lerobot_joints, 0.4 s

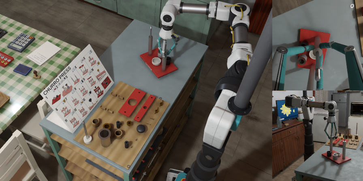R joints 108 74 -114 91 -86 84 155, 484 -449 168, 0 0 -100, 77 64 0, 19, tips 0 -16 198, 16 2 198, -7 14 198. Torso joints 462. Base. Camera -22 767 1461, 31 -54 -78, -87 -50 0
{"j1.pos": 108.3, "j2.pos": 74.5, "j3.pos": -113.7, "j4.pos": 90.7, "j5.pos": -85.6, "j6.pos": 83.8, "j7.pos": 155.2, "grip.pos": 11, "thumb_x.pos": 0.0, "thumb_y.pos": -16.4, "thumb_z.pos": 198.4, "index_x.pos": 16.2, "index_y.pos": 2.0, "index_z.pos": 198.1, "middle_x.pos": -7.4, "middle_y.pos": 13.7, "middle_z.pos": 198.4, "t1.pos": 461.7, "forward.pos": 0.0, "left.pos": 0.0, "turn_left.pos": 0.0}

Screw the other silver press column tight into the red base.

{"j1.pos": 108.1, "j2.pos": 74.5, "j3.pos": -113.4, "j4.pos": 90.4, "j5.pos": -85.5, "j6.pos": 83.9, "j7.pos": 159.9, "grip.pos": 12, "thumb_x.pos": 1.0, "thumb_y.pos": 6.1, "thumb_z.pos": 190.3, "index_x.pos": -19.0, "index_y.pos": 7.8, "index_z.pos": 186.1, "middle_x.pos": 7.3, "middle_y.pos": -22.6, "middle_z.pos": 184.5, "t1.pos": 461.8, "forward.pos": 0.0, "left.pos": 0.0, "turn_left.pos": 0.0}
